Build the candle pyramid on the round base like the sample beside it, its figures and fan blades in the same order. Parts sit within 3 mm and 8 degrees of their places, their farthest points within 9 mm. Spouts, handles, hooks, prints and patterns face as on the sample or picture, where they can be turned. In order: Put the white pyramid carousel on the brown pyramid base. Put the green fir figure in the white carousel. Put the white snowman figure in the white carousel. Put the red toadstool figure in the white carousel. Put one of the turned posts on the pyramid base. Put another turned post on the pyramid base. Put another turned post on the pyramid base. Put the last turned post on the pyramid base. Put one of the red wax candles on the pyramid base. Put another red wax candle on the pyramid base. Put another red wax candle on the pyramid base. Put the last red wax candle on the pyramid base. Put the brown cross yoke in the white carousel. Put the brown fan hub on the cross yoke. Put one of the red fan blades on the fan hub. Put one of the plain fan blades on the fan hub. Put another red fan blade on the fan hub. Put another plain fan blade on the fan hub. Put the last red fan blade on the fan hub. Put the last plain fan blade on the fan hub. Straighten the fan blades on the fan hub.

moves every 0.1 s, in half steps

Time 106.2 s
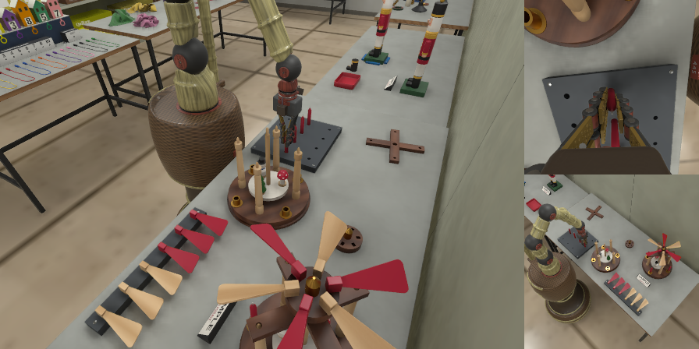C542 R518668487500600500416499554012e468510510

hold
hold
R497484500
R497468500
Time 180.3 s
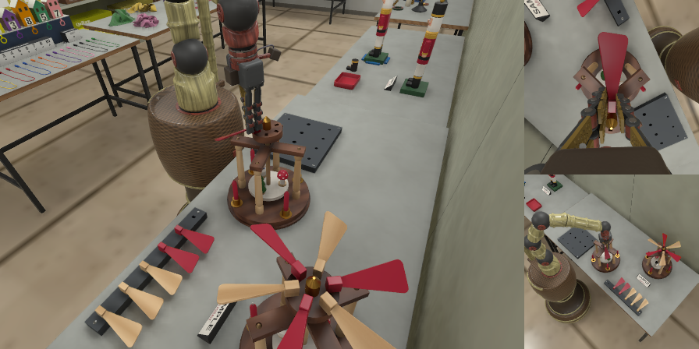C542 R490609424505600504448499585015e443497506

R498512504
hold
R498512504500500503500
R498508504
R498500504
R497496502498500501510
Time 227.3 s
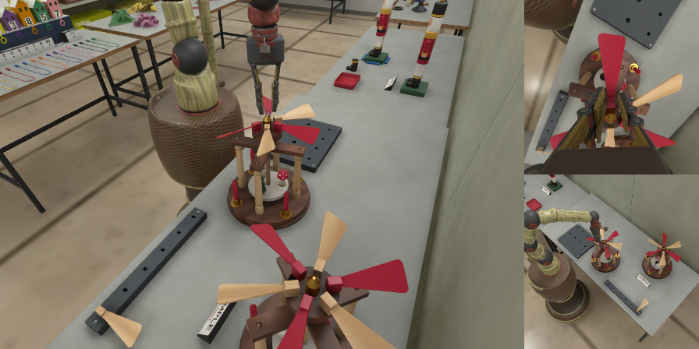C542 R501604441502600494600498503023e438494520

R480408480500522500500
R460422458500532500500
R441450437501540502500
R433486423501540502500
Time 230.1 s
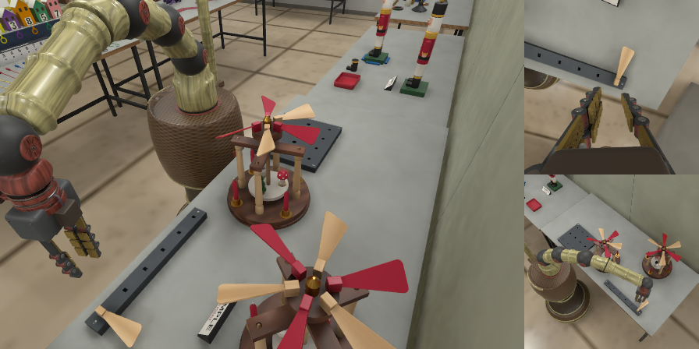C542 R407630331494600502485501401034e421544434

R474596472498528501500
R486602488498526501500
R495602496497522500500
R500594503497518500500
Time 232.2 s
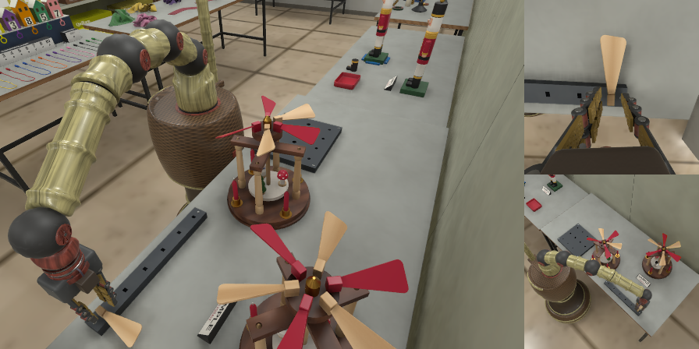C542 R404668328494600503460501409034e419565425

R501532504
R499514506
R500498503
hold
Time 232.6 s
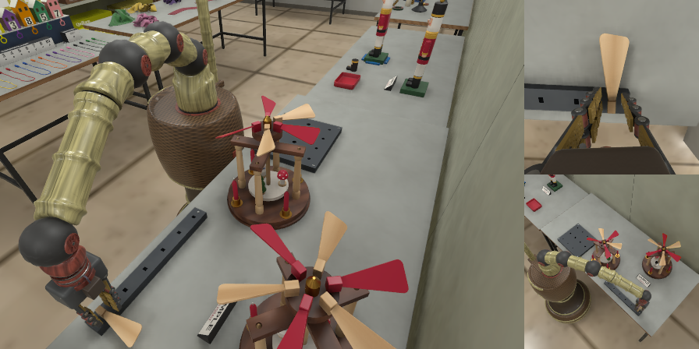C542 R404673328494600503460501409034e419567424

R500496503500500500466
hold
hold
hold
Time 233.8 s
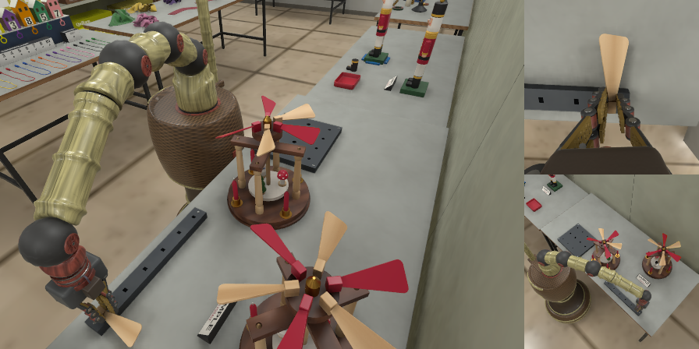C542 R404673328494600503460501409015e419567424

hold
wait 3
R501494504
R501492504
hold
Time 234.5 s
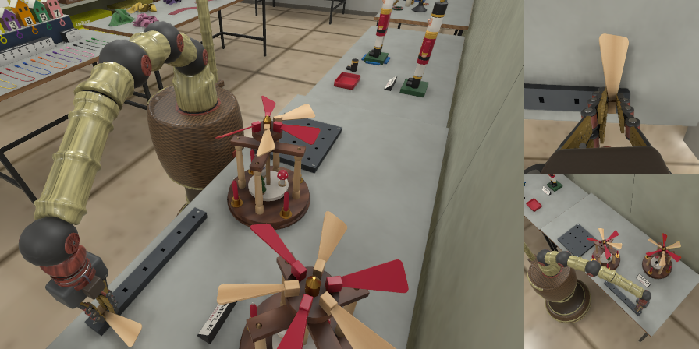C542 R405673328494600503460501409015e419567424

hold
hold
R500484503
R501470502
R501460502
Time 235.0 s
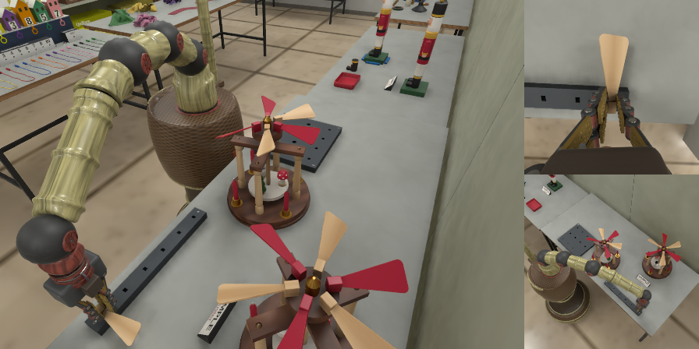C542 R405670328494600503460501409015e420565425

R505456506499504498500
R519440518499520498500
R537422532500536500500
R555416546500546500500
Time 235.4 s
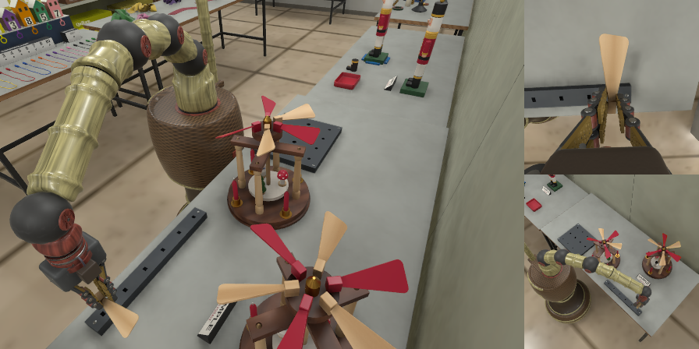C542 R409658331495600503447500415015e422555429

R569424553500550500500
R571430556502552499500
R572434558502552499500
R572436558502552499500
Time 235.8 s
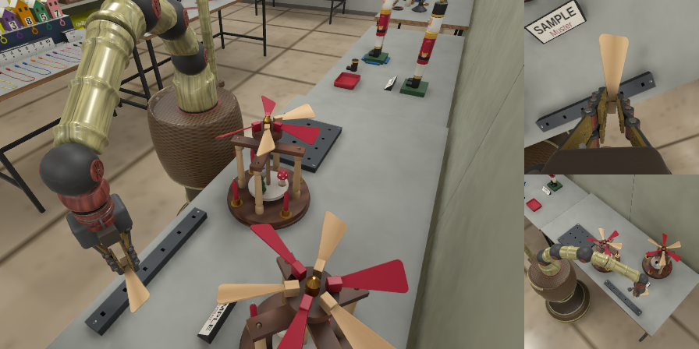C542 R424643342496600504419499441015e429538439

R573434560502554499500
R573432560500554497500
R573434560500552497500
R572434561502552499500
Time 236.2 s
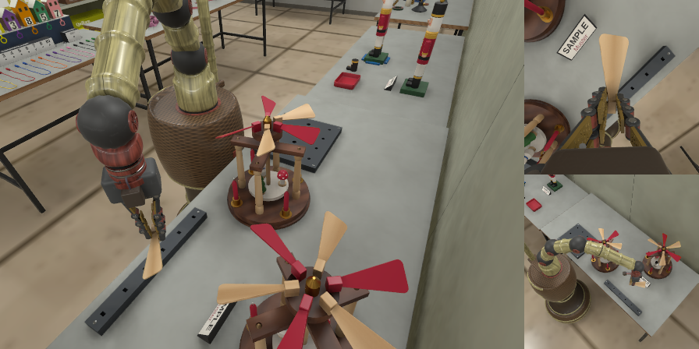C542 R440630355499600504403500477015e435525451

R569434563502554499500
R565434566502554499500
R564434570502554499500
R560432572502554499500
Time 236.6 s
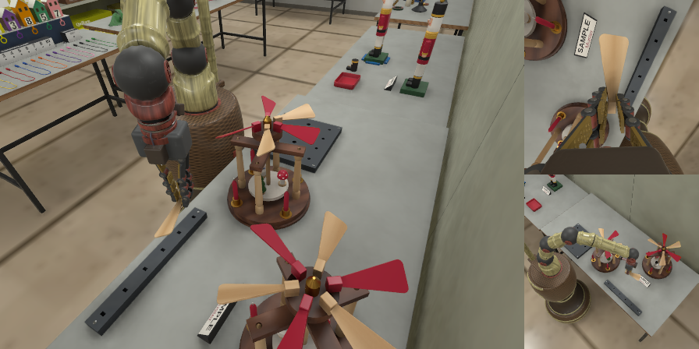C542 R454616368500600504401500517015e440514465

R557432575500554500500
R554432577500552500500
R551434579502552499500
R548434579502554499500
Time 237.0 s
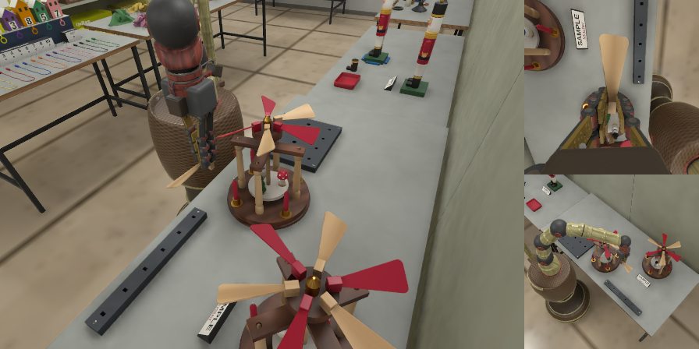C542 R466602385502600503416500554015e442504481

R545434582502554499500
R542432584502552499500
R538432586502552499500
R538434586501554502500
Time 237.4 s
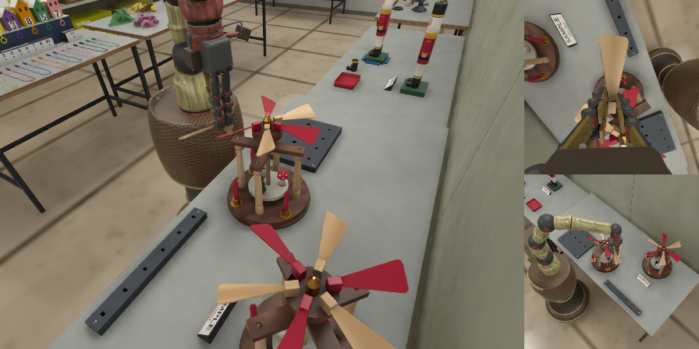C542 R476589402503600502443500582015e441497499

R538434586501554502500
R540434588502552499500
R538440586502554499500
R536456583503556500500
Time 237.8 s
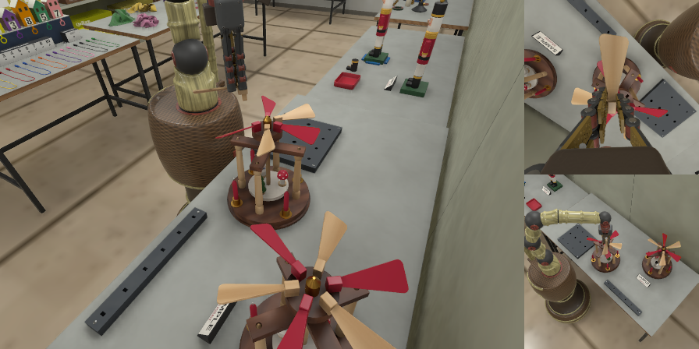C542 R484576421503600500480500598015e438493515

R534478577503556500500
R527518562502556499500
R520556545502556499500
R512588526502548499500
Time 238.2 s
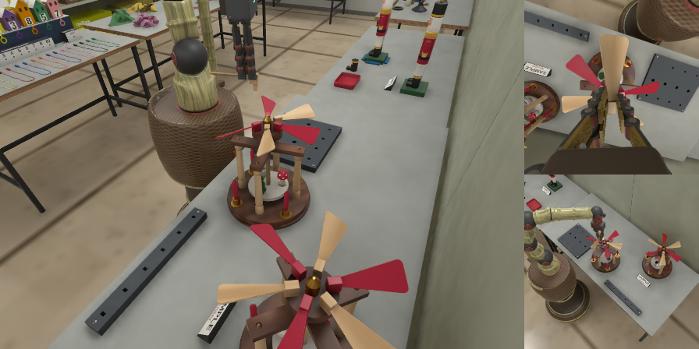C542 R490579434502600500522499598015e435493522

R504600509500538500500
R498596501500530500500
R497578500500522500500
R497544502500512500500
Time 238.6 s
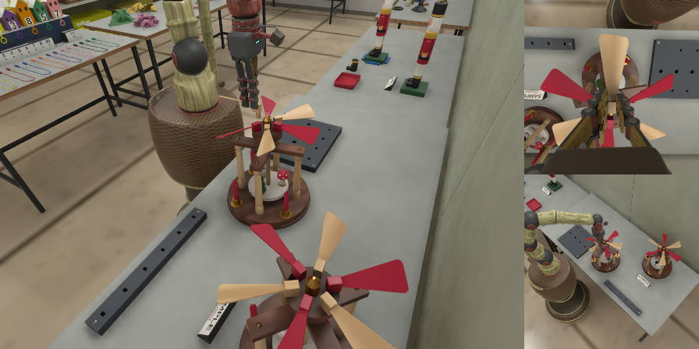C542 R491600435502600500545499589015e437495519

hold
hold
hold
hold
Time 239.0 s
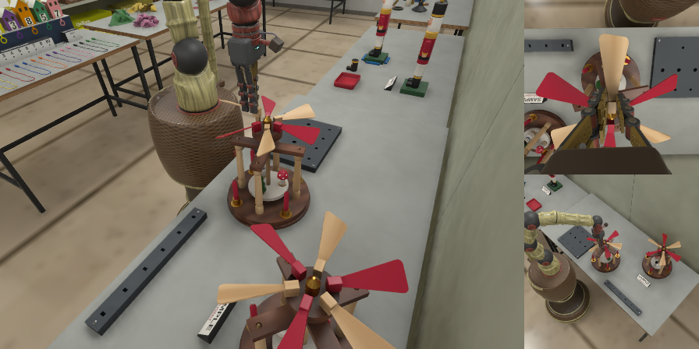C542 R491602436502600500546499589015e437495519

hold
R499498498
hold
R497498500
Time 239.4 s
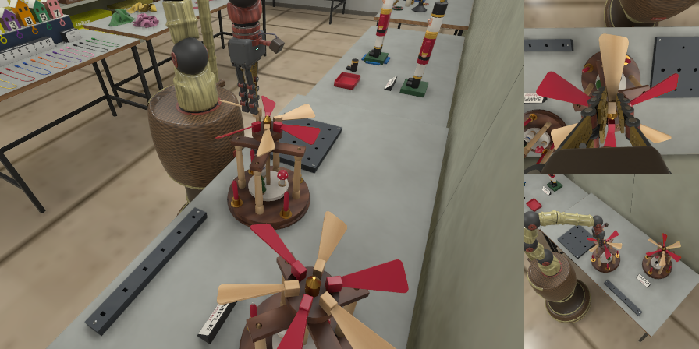C542 R491602435502600500546499589015e438495518

hold
hold
hold
R496506505500500497500
R493512508
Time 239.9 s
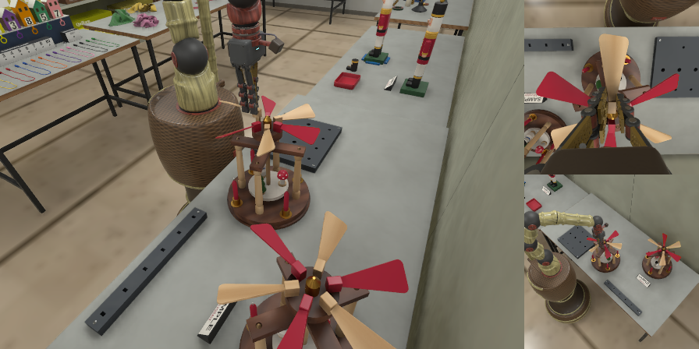C542 R491602435503600500546499589015e438495518

R494514505
R497512502
R498514501499502498500
R498516501498502497500
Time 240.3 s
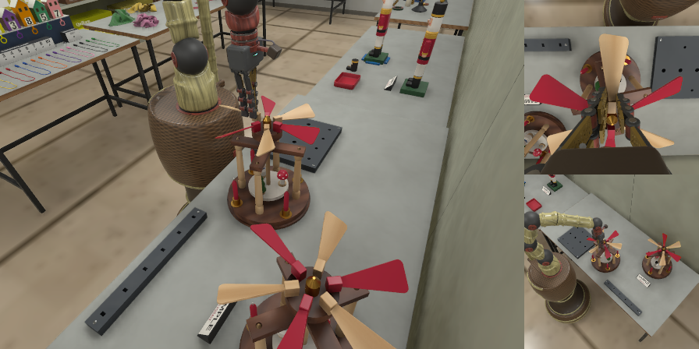C542 R490606436504600500546498589015e438495518

R497518502498502497500
R495518504498502497500
R497516502
R498514504501500502500
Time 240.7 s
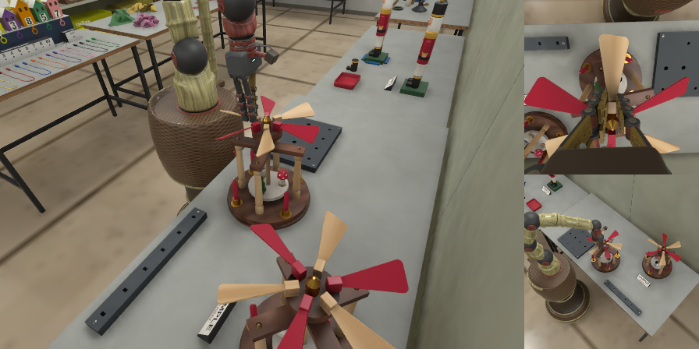C542 R490609436506600498548499588015e437495519

R500512503
hold
R498512504504500502500
hold
R497510502
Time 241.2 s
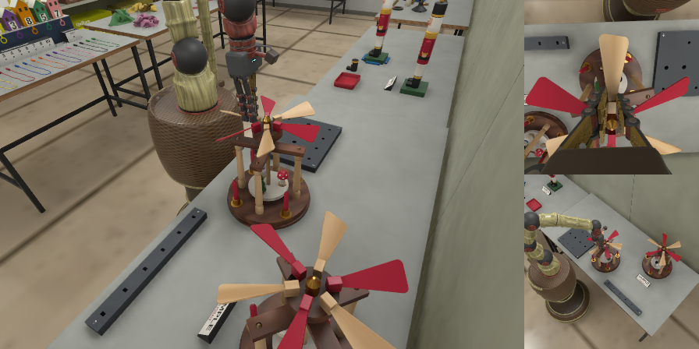C542 R490609436506600498548499588015e437495518

R497504502503500500500
R497498502500500500510
R497496502500500500508
hold
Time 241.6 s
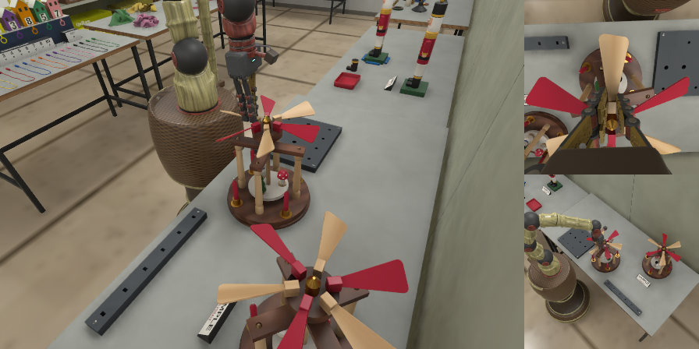C542 R490609436506600498548499588015e437495519

hold
hold
hold
hold
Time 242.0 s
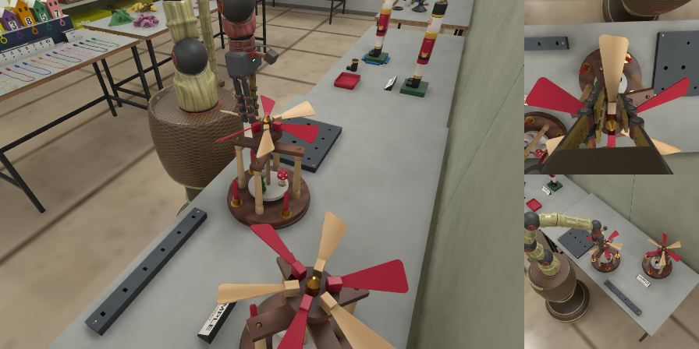C542 R490609436506600498548498588023e437495519

hold
R500494500
R498472501
R498450501500496500500
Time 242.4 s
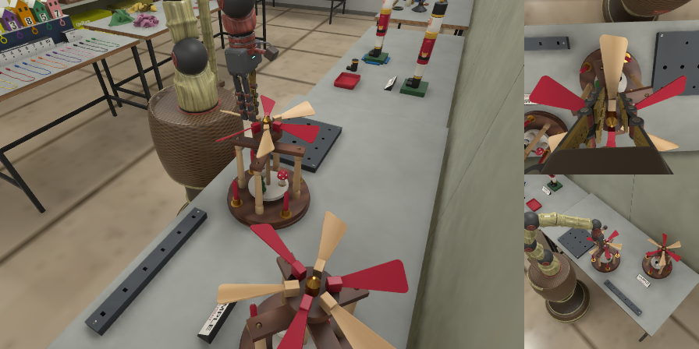C542 R490606436506600498548499588023e437495519

R499450498500476503500
R498466494498454504500
R499480486498444504500
R497490480498442504500
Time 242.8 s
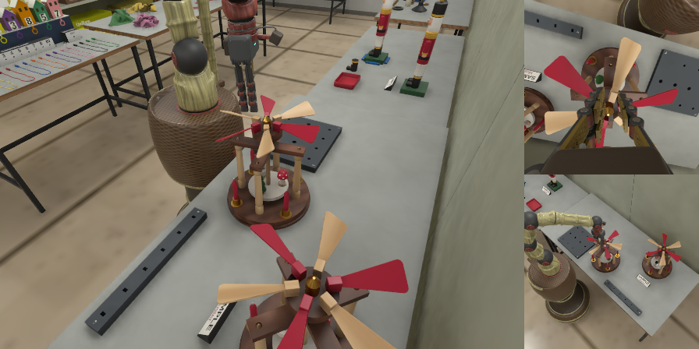C542 R490599434504600499516501599023e437494520

R497496477497442502500
R496500478497442502500
R496502478495442504500
R497504477494442502500
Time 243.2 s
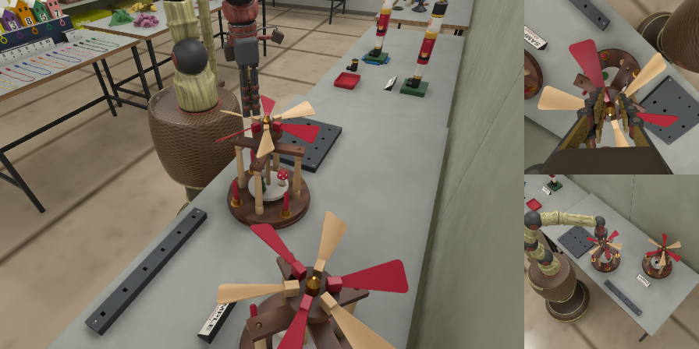C542 R490600428503600498472503596023e438495516

R497508477494442502500
R497508477496448501500
R498504484497468500500
R499498496497488500500
